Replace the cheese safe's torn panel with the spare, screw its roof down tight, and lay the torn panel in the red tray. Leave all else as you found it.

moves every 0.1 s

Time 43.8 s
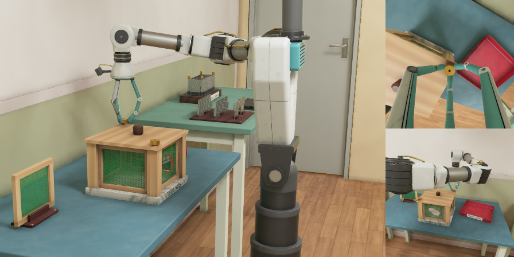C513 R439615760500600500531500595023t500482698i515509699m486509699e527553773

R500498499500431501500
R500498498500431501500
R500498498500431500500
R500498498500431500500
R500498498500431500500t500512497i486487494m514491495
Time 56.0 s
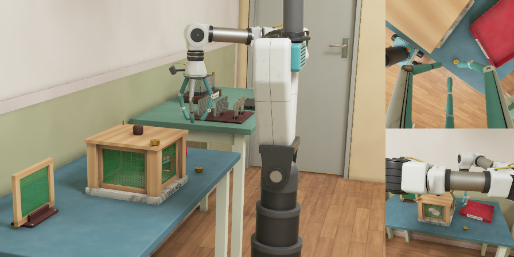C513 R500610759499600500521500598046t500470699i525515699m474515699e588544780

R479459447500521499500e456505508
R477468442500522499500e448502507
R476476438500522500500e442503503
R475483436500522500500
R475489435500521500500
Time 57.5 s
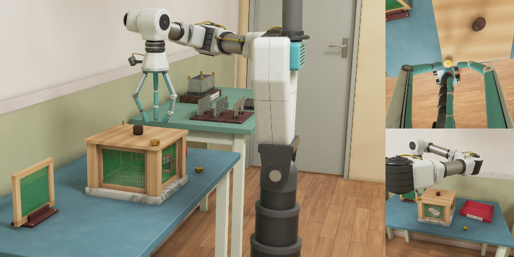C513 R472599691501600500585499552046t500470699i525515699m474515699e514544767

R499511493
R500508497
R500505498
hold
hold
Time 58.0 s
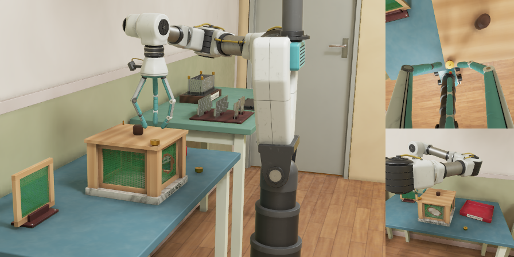C513 R471602691500600500586500551046t500470699i525515699m474515699e513546766

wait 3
R502499499
hold
R502500498
hold
hold
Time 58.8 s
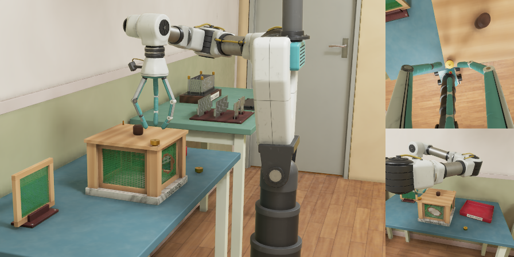C513 R472603690500600500586500551046t500470699i525515699m474515699e513546766

hold
R501500499501502500500t500502500i498498500m502499500
R501502499501505500500i496497499m504498499
R500505499500508500500t500511498i485491496m515491496
R500509499500511501500t500500501i499500500m501499500
R501513499500512501500t500509498i490494497m511494497
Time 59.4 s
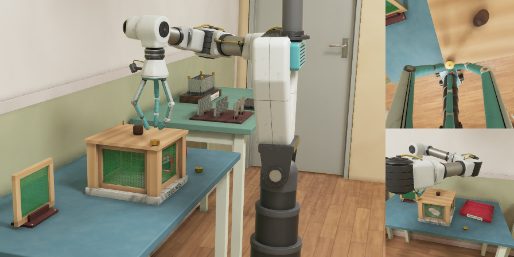C513 R471604691500600500590500544026t500478698i515509697m484509697e513547766

R501516499500512500500t500496501i508504502m493504502
R501519499500510500500
R500520499500507500500
R501517499m497502501
R501513498
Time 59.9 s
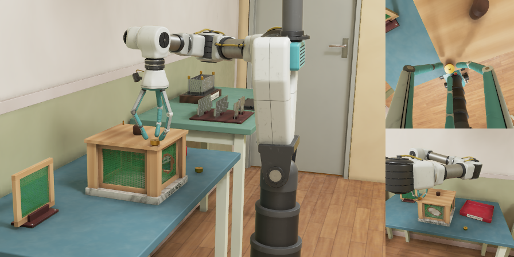C513 R472612691500600500595500532039t500474699i523513699m478513699e514551767

R501510498
R500507499
R501504499
hold
hold
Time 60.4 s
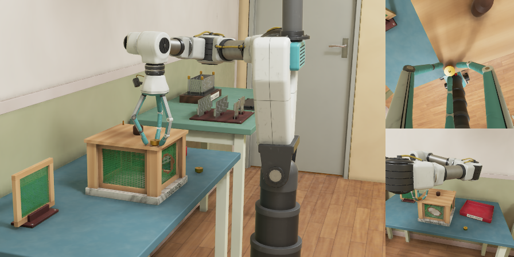C513 R472615691500600500595500532040t500474699i523513699m477513699e515552767

hold
Rt500502500i498499500m502499500
Rt500504500i496498500m504497500
Rt500504500
Rt500504500i496498500m504498500
Rt500504500i497498500m504498500
Rt500504500i497498500m504498500
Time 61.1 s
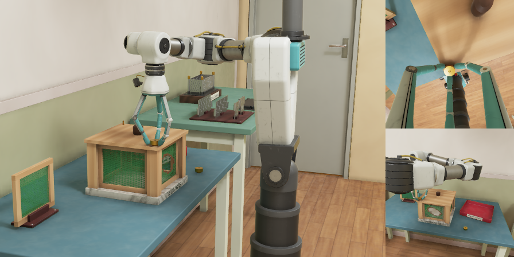C513 R472616691500600500595500532028t500480699i518510699m482510700e515552767

Rt500504500i497498500m501500500
Rt500499500i497498501
Rt500501500i499500500m503498499
Rt500510497i488493496m515491495
Rt500519494i479488491m523486491
Rt500520493i476487490m525486490
R501499499500499500500i476487490m526485489
R501499498500493500500
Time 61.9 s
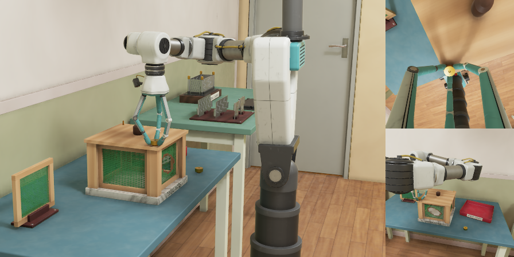C513 R472616691500600500595500533022t500483699i515508699m484509699e515553767

R501498498500483500500
R501498498500466500500
R501498499500451500500e503497502
R501499499500441500500
R501498499500436500500
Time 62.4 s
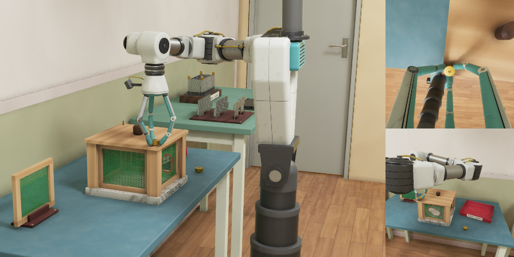C513 R471616691500600500561500580022t500483699i515507699m484509699e515552767

R501498499500435500500t500520493i475488489m528484488
R501498499500435500500t500523492i471486487m531483486
R501499499500435500500t500526490i468484485m534481483e503497502
R501499499500435500500m535480483
R501498500500435500500
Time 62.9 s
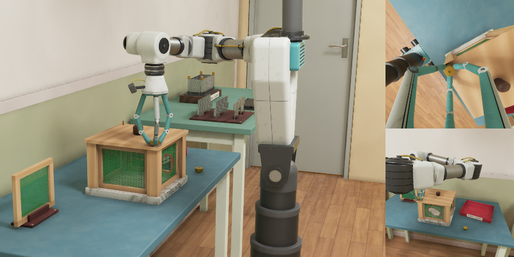C513 R471616690500600500471500596022t500483699i515507699m484509699e514551767

R501498500500435500500i467484484
R501498500500435500500
R501498500500435500500
R501498500500435500500
R500498500500435500500e503497502
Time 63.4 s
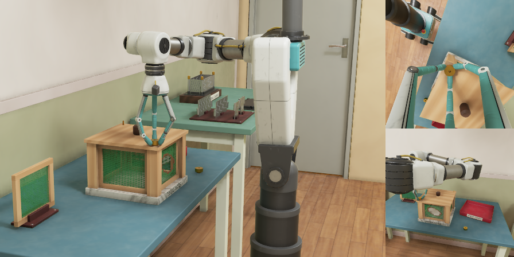C513 R472615690500600500405500532022t500483699i515507699m485510699e515552767

R500498501500435500500
R500498501500435500500i466485484m534479483
R500499500500435500500
R500499500500438500500
R499498500500455501500
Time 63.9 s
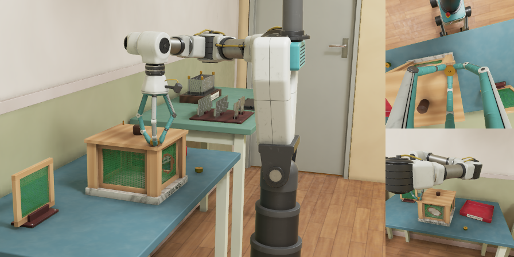C513 R472615690500600500417500444022t500483698i515508699m485510699e515551767

hold
hold
R499499500501498500500
Ri466486484
hold
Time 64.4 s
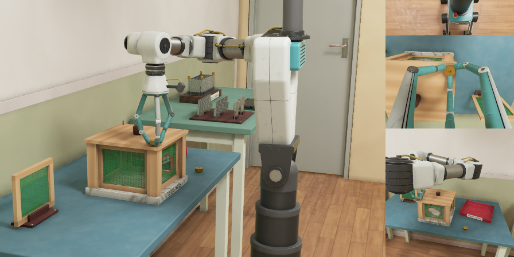C513 R472616690500600500426500433022t500483698i515508699m485510699e515551767

R500499499500500500500
hold
hold
hold
R501499499500500500500
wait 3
R499499499501502500500t500517494i475490490m525485489
R498498499501504500500t500505499i493497498m508495498
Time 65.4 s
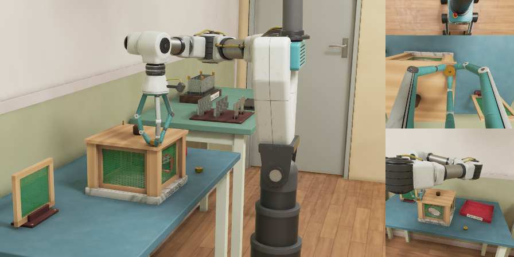C513 R472616690500600500426500433022t500483698i515508699m484510699e515551767

R498498499501505500500t500499500i501500500m499500500
R499499499500508500500t500499500i501501500m498501500
R499499499500526501500t500499500i500502500m498501500
R500499499500547501500t500499500i500502500m498501500
R500499499500562501500t500496500i503504500m496502500
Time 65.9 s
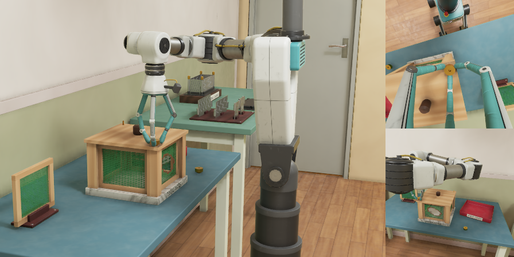C513 R471615691500600500407500464029t500480699i518510700m482511700e515551767

R501499498500568500500t500494500i504503500
R501499498500570500500m497501500e502500501
R501499498500571500500t500498500
R501499499500571500500
R501498499500571500500
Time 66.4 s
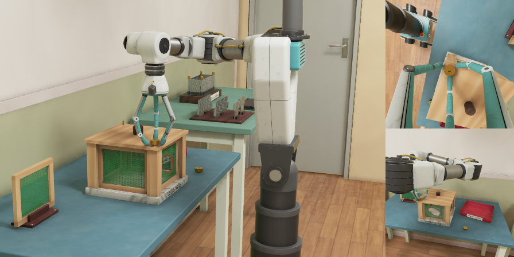C513 R472615690500600500420500560038t500474699i522513700m479513700e514552767

R501498499500570500500
R500499499500570500500
R501499498500571500500e503500502
R501499499501571501500
R501499499501571501500
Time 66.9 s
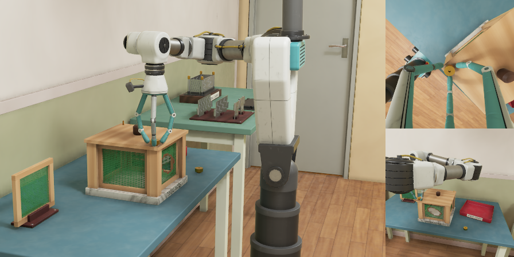C513 R472615690500600500510500600038t500474699i522513700m479513700e514552767

R501499499500571500500
R500499498500571500500
R500499499500571500500
R500499498500570500500e502500501
R501499498500570501500
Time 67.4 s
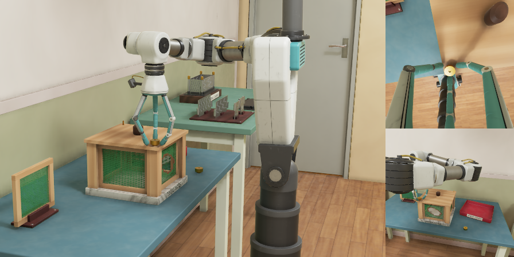C513 R471615690500600500590500543038t500474699i522513700m479513700e514554767

R501499499500571501500
R501499499500571500500
R501499499500571500500
R500499498500571500500
R501499498501571500500e501499501
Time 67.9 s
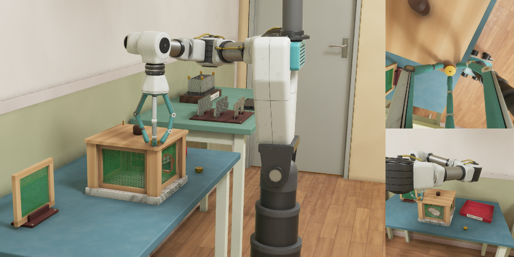C513 R471615690500600500584500445038t500474699i522513700m479513700e515555767

R501499498500571500500
R501499499500570500500
R501499499500570500500
R501499499500571500500
R501499499500567500500
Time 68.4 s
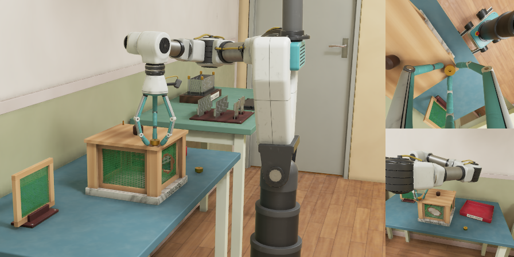C513 R472615690500600500497500400038t500474699i522513700m479513700e514555767

R501499498500548500500
R501499499500526500500
hold
R500499499
hold
hold
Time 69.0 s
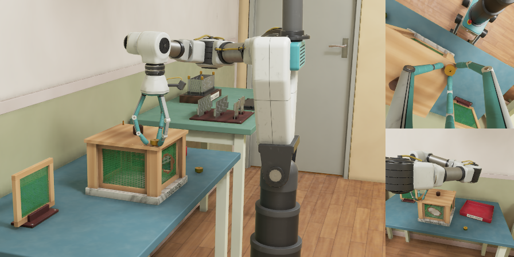C513 R471615691500600500465500406038t500474699i522513700m479513700e515556766

R501499498500499500500t500504501i495497500m504497500
R501498498500498500500
R501498498500496500500t500504500m504497500
R501499499500494500500t500506500i495497500m504497500
R500499499500488500500t500506500i495497500m505498500
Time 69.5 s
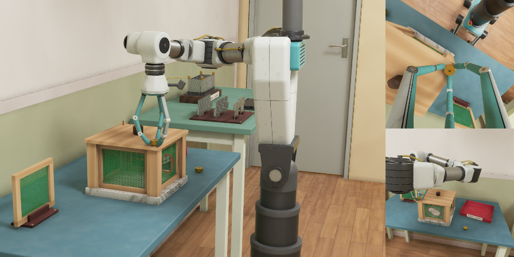C513 R472615690500600500470500405026t500481700i517510700m483509700e514556766

R501499499500479500500t500505500i499499500m501500500
R500499499501462500500t500506497i491494496m509495496e502496502
R500499499501447500500t500513494i482488492m518490492
R500499498500437500500t500519492i474483488m526485489
R501499499500433500500i475484489m524486490
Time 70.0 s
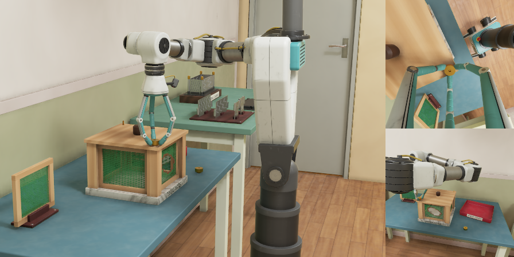C513 R472615690500600500533500406023t500483698i515510699m485509699e514555766

R501498499500432500500t500518494
R501498499500432500500t500515495i480486491m519488492
R500498499500431500500t500511497i484487493m516490494e502496501
R500498499500431500500
R500498499500431500500
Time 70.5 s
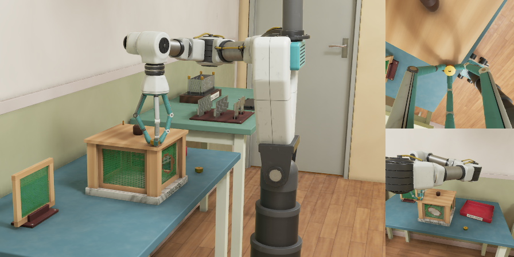C513 R472615690500600500597500477023t500482699i515510699m485509699e514554767

R500498499500431500500t500514496i482486492m519489493
R500498499500431501500t500516495i479484491m522488491
R500498499500431501500t500518494i477483490m524486490
R500498499500431501500e504496503
R500498499500432500500
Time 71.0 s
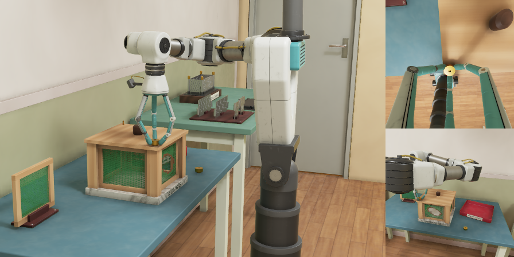C513 R472615690500600500572500569023t500482699i514510699m484509699e515554767

R500498499500432500500
R500498499500431500500
R500498498500431500500
R500498498500431500500
R500498498500431500500i479483490m525487490e502497501
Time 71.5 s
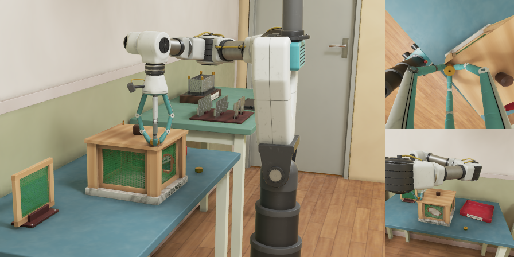C513 R472615690500600500481500598023t500482699i514510699m484508699e514553767

R500498498500431500500t500516495i481484491m523489491
R500498499500431500500t500518494i479482490m525487490
R500498499500431500500
R500498499500431500500
R501498498500431500500m524487490
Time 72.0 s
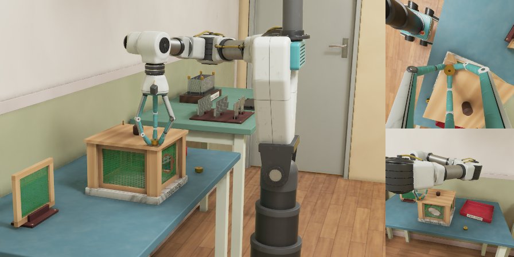C513 R471615691500600500407500537023t500482699i515509699m485508699e515552767

R501498498500431500500e503497502
R501498498500432500500
R501498498500432500500
R501498498500435500500
R501498499501453500500
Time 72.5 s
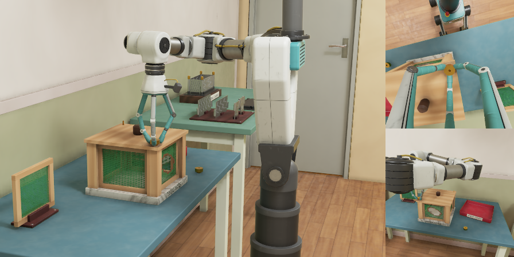C513 R471615690500600500417500445023t500482699i515509699m485509699e515552767

R501498499501474500500
hold
Ri477484489m522486490
hold
hold
R501498499500501500500t500509498i488491496m511493496
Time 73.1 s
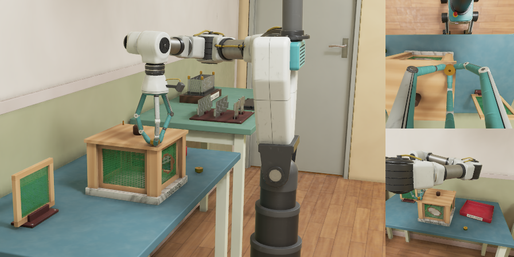C513 R471615690500600500426500433023t500482699i516509699m485509699e514552767

R501498499500503500500t500501500i500500501m501500500
R501498499500504500500t500499500i501500500m499501500
R501499499500508500500t500499500i501501500m499501500
R501499498500526500500t500498499i501501499m498500499
R501499498500546500500t500497499i502501499m498500499e502499501
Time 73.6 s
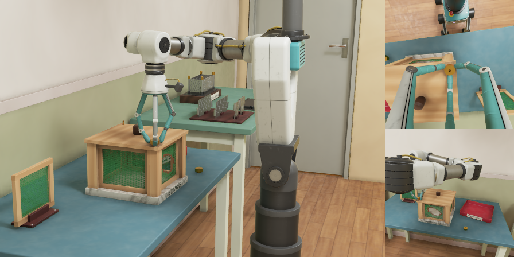C513 R472615690500600500415500448029t500479699i518510700m483511699e515552767

R501499499500561500500t500495500i504502500m495502500
R501499499500568500500
R500499499500570500500t500498501
R500499498500571500500i501501500
R500499498500570500500e502500501
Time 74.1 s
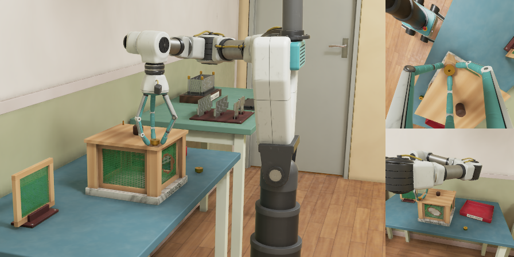C513 R471615690500600500409500542037t500475699i522512700m479513699e514552767

R501499498500570500500
R501499499500571500500
R501499499500571501500
R501499499501571501500
R501499499501571500500
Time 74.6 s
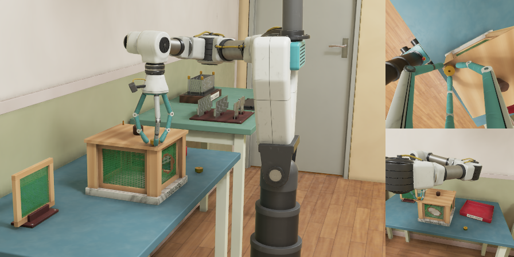C513 R472615690500600500489500599037t500475699i522513700m479513699e515553767

R501499498500571500500e502500501
R500499498500571500500
R501499499500570501500
R501499499500570500500
R501499499500570500500
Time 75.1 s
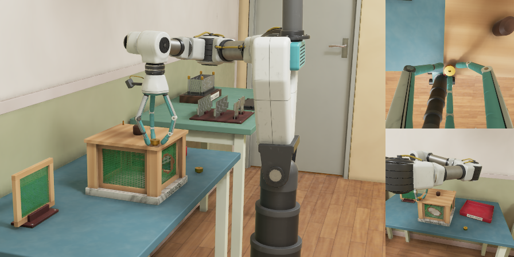C513 R472615690500600500579500561037t500475699i522513700m479513699e515553767

R500499499500571500500
R500499498501571500500e501499501
R501499498501571500500
R501499498501571500500
R501499498500571501500
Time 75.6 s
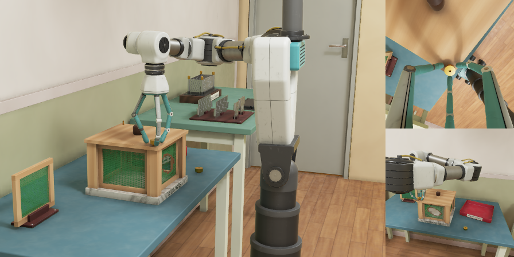C513 R472615690500600500593500464037t500475699i522513700m479513699e514554766

R501499499500570501500
R501499499500570500500
R501499499500571500500e503501502
R500499499500571500500
R500499499500571500500
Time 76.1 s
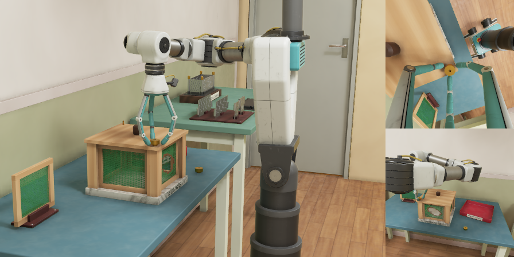C513 R471615690500600500518500402037t500475699i522513700m479513699e514554767

R501499499500567500500
R501499499500548500500
hold
hold
hold
